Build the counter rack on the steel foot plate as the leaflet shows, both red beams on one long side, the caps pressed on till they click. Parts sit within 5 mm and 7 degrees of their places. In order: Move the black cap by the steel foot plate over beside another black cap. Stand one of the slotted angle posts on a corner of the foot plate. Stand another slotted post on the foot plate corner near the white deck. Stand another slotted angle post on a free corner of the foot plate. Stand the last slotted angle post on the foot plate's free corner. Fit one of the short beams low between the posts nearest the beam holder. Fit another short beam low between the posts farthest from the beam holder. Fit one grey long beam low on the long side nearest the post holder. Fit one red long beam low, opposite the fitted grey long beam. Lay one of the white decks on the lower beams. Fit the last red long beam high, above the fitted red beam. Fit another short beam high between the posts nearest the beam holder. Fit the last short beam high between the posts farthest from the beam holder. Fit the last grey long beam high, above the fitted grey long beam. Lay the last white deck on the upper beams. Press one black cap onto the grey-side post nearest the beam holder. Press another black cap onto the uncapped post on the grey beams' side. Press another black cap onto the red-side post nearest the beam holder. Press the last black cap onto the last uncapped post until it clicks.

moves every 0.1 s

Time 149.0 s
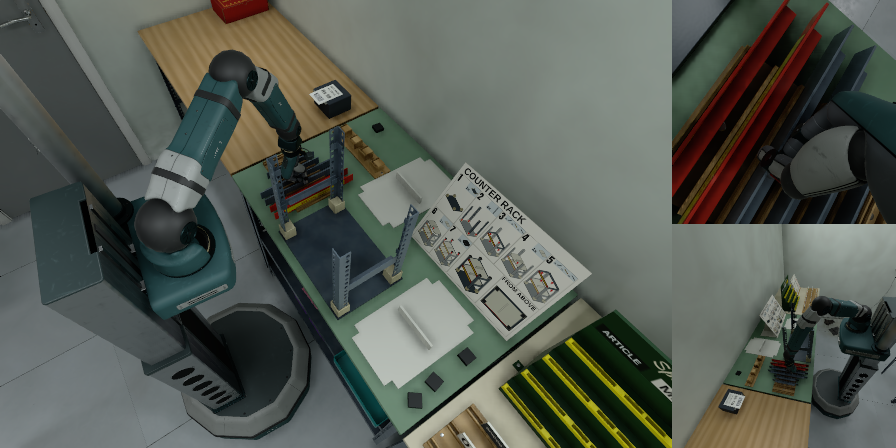C557 R471763467555580525427560466000t533553617i520547621m505540561e444628426

R501498500
R502494498
R502484498
R501473498m500501504
R502466499500502500500
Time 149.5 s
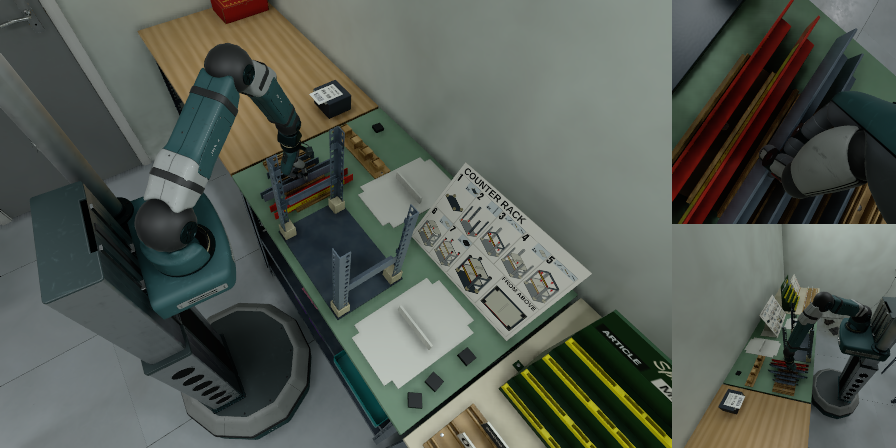C557 R471755467555580525427560467000t532555616i519548621m505540562e443623423

R503463501500505500500
R505455503500510500500m500500501
R508448505499514500500
R511440506499519500500i501497499
R513434508500522500500
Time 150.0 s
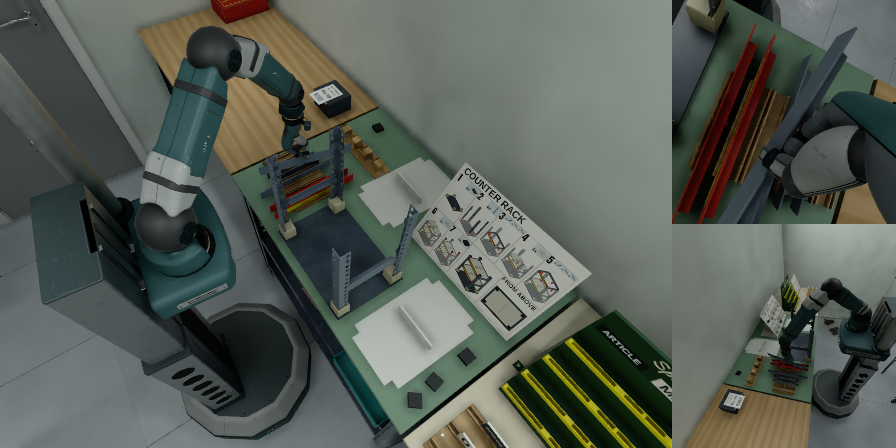C557 R476729469559580511421560485000t533555616i519549621m505540564e441609414

R514432508500524500500
R515431508500525500500
R515432507500526500500
R515432506500528500500
R515433502500533500500
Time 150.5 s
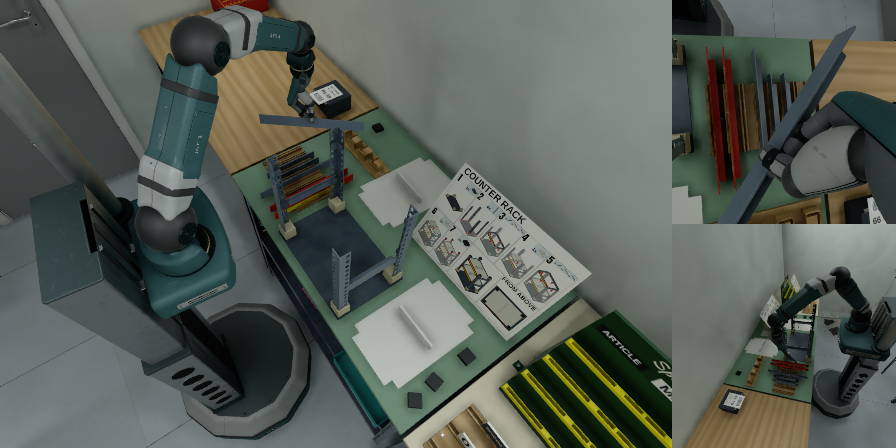C557 R483693471558580483424560523000t533555616i520548621m505540564e439599405

R515433498500538500500
R514441492500542500500
R512451487500545500500
R509464481500546500500
R506473477500546500500
